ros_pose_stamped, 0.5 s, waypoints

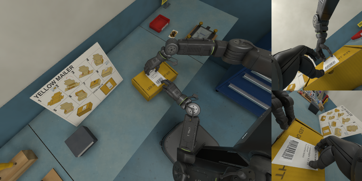R 613 28 93, 0 1 -100, 31 95 1, 41, tips 12 13 104, 18 66 105, 3 68 107, -11 66 102, -23 68 92. L 489 43 120, 72 -2 -69, -69 -4 -72, 36, tips 13 -15 104, 20 -63 106, 5 -63 105, -9 -34 55, -18 -33 50. Base. Camera 348 357 800, 31 -22 -93, -64 -77 -3
right_pose: {position: {x: 0.6128, y: 0.0281, z: 0.0928}, orientation: {x: 0.158, y: 0.987, z: 0.004, w: 0.001}}
right_gripper: {position: 0.0413}
right_thumb: {thumb_x: 0.0124, thumb_y: 0.0129, thumb_z: 0.1044}
right_index: {index_x: 0.0182, index_y: 0.0656, index_z: 0.1050}
right_middle: {middle_x: 0.0028, middle_y: 0.0680, middle_z: 0.1065}
right_ring: {ring_x: -0.0106, ring_y: 0.0663, ring_z: 0.1022}
right_little: {little_x: -0.0234, little_y: 0.0680, little_z: 0.0918}
left_pose: {position: {x: 0.4887, y: 0.0430, z: 0.1198}, orientation: {x: -0.660, y: 0.640, z: -0.290, w: 0.265}}
left_gripper: {position: 0.0362}
left_thumb: {thumb_x: 0.0128, thumb_y: -0.0146, thumb_z: 0.1043}
left_index: {index_x: 0.0202, index_y: -0.0635, index_z: 0.1056}
left_middle: {middle_x: 0.0052, middle_y: -0.0635, middle_z: 0.1050}
left_ring: {ring_x: -0.0087, ring_y: -0.0343, ring_z: 0.0550}
left_little: {little_x: -0.0181, little_y: -0.0330, little_z: 0.0497}
base: {forward: 0.0000, left: 0.0000, turn_left: 0.000}

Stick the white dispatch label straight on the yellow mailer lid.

right_pose: {position: {x: 0.5783, y: 0.0306, z: 0.0915}, orientation: {x: 0.158, y: 0.987, z: 0.001, w: -0.001}}
right_gripper: {position: 0.0407}
right_thumb: {thumb_x: 0.0122, thumb_y: 0.0130, thumb_z: 0.1044}
right_index: {index_x: 0.0181, index_y: 0.0657, index_z: 0.1050}
right_middle: {middle_x: 0.0034, middle_y: 0.0662, middle_z: 0.1052}
right_ring: {ring_x: -0.0106, ring_y: 0.0661, ring_z: 0.1022}
right_little: {little_x: -0.0234, little_y: 0.0679, little_z: 0.0918}
left_pose: {position: {x: 0.4967, y: 0.1562, z: 0.1468}, orientation: {x: -0.560, y: 0.741, z: -0.295, w: 0.223}}
left_gripper: {position: 0.0363}
left_thumb: {thumb_x: 0.0129, thumb_y: -0.0145, thumb_z: 0.1040}
left_middle: {middle_x: 0.0051, middle_y: -0.0635, middle_z: 0.1050}
left_little: {little_x: -0.0179, little_y: -0.0330, little_z: 0.0498}
